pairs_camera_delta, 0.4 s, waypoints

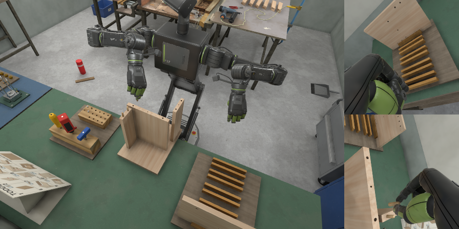R -156 -81 843, -30 69 66, 37 73 -58, 0, tips 15 38 125, 17 56 126, 6 45 63, -10 43 56, -22 42 51. L 268 24 894, 4 65 76, 17 -76 63, 0, tips 21 -44 81, 18 -47 124, 6 -43 74, -9 -40 66, -22 -39 60. Base. Camera 1778, 6 -64 -77

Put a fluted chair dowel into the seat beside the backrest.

R: position x=+89 y=+39 z=-8 rotation rx=-0.3 ry=+0.0 rz=-0.1 thumb thumb_x=+1 thumb_y=+11 thumb_z=-3 index index_x=+1 index_y=-11 index_z=-4 middle middle_x=+0 middle_y=+0 middle_z=+0 ring ring_x=+0 ring_y=+0 ring_z=+0 little little_x=+1 little_y=+0 little_z=+1 | L: position x=+0 y=+0 z=+0 thumb thumb_x=+0 thumb_y=+0 thumb_z=+0 index index_x=+0 index_y=+0 index_z=+0 middle middle_x=+1 middle_y=+0 middle_z=+0 ring ring_x=+0 ring_y=+0 ring_z=+0 little little_x=+0 little_y=+0 little_z=+0 | base forward=+0 left=+0 turn_left=+0.0
